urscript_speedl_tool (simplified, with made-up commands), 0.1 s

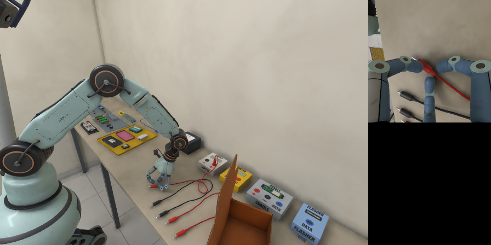R -124 615 627, -41 91 -8, 89 42 18, 25, tips 0 -20 133, 18 10 133, -18 10 133. Base. Camera 629, 0 43 90, 100 -1 0

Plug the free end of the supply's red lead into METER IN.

speedl(in_tool([-0.012, -0.002, 0.021, 0.00, 0.00, 0.00]), a=5)
rq_move(210)
set_thumb([0.000, 0.000, 0.000])
set_index([0.000, 0.000, 0.000])
set_middle([0.000, 0.000, 0.000])
set_base([0.000, 0.000, 0.00])
